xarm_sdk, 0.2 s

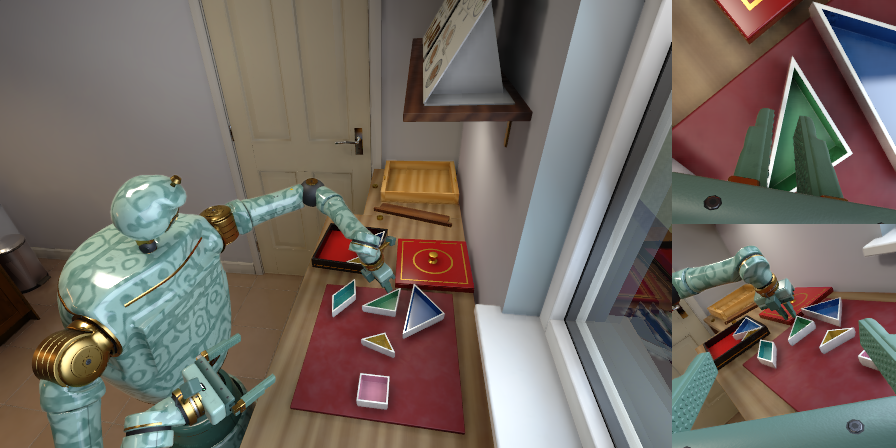R 398 -103 258, 40 91 -7, 89 -41 -20, 110. L 553 373 77, 23 26 -94, 76 -65 1, 17. Base. Camera 778 -472 903, -34 76 -56, 93 36 -7
right.set_servo_cartesian([398.1, -102.6, 258.4, -109.2, -77.7, -4.8])
right.set_gripper_position(850)
left.set_servo_cartesian([552.6, 372.6, 77.1, 179.5, -20.3, 49.9])
left.set_gripper_position(135)
base.move(0.0, 0.0, 0.0)

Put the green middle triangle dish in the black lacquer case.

right.set_servo_cartesian([398.1, -102.4, 258.5, -109.2, -77.7, -4.8])
left.set_servo_cartesian([552.3, 372.2, 61.9, 179.6, -20.1, 50.1])
base.move(0.2, 0.0, 0.0)
